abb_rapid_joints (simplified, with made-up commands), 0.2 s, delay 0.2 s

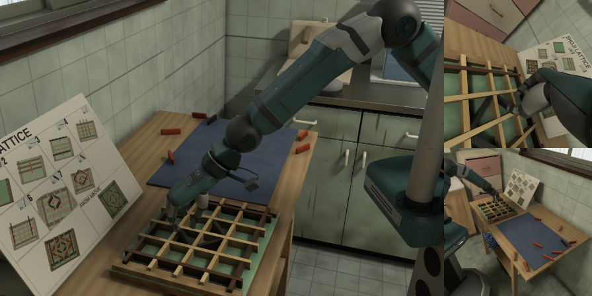R joints -93 38 95 7 -13, 16 648 71, 13 8 -99, -23 97 5, 10, tips 15 29 125, 15 65 126, 6 43 74. Torso joints 545. Base. Camera -785 686 662, 88 -13 -45, -14 -99 1
MoveAbsJ [-93.2,38.2,94.6,6.6,-12.6], v10, fine, tool0;
g_MoveTo 10.4;
Set_thumb [15.4,28.7,124.8];
Set_index [15.4,65.2,125.7];
Set_middle [6.4,43.0,73.8];
Set_torso [545.4];
Set_base [0.0,0.0,0.0];

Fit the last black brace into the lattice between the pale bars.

MoveAbsJ [-91.7,38.6,92.9,5.7,0.2], v80, fine, tool0;
g_MoveTo 10.0;
Set_thumb [14.7,28.3,124.8];
Set_index [15.1,65.3,125.7];
Set_middle [6.3,43.0,73.9];
